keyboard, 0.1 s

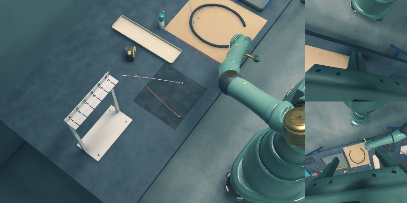R 456 1065 921, 0 100 0, -64 0 -77, 110. L 307 1632 912, 0 100 0, -54 0 -84, 5. Base. Camera 1644, -4 91 42, 100 4 0

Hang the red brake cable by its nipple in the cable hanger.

L> r11 x5
